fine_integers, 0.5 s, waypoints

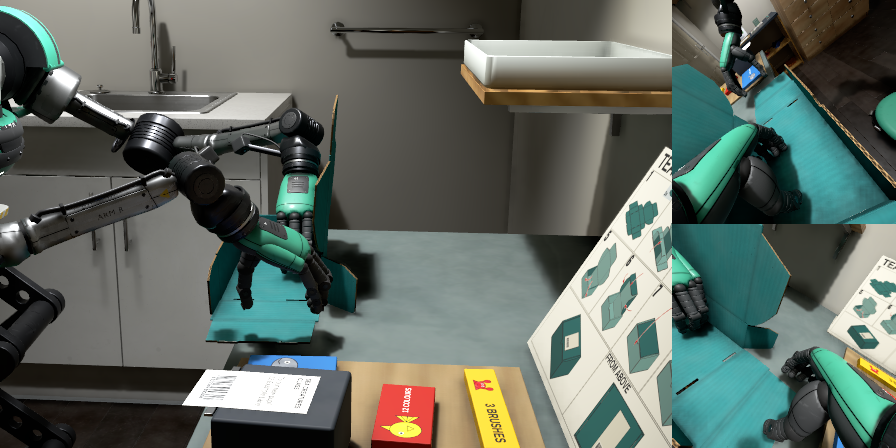R 560 -238 853, -4 28 -96, 98 20 2, 70, tips 15 4 124, 21 89 125, 4 89 125, -13 90 122, -28 91 108. L 562 27 825, -1 1 -100, 1 100 1, 58, tips 15 -11 124, 21 -84 125, 4 -84 125, -13 -84 121, -27 -83 111. Base. Camera 620 -1309 1245, 1 97 -26, 100 -1 1
55999,-23751,85335,-18368,-22608,-2882,7025,1501,406,12423,2075,8939,12543,422,8924,12523,-1263,8985,12169,-2796,9119,10846,56188,2688,82528,-227,-31356,-213,5803,1476,-1077,12433,2119,-8389,12498,401,-8371,12522,-1268,-8398,12138,-2683,-8294,11086,0,0,0

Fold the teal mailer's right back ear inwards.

61462,-23813,83801,-18285,-22375,-3169,7017,1506,439,12401,2116,8936,12486,429,8935,12516,-1264,8950,12170,-2803,9115,10848,56253,2738,80060,-230,-31374,-207,5770,1470,-1077,12432,2124,-8343,12539,395,-8378,12519,-1273,-8450,12164,-2796,-8683,10954,1,2,1
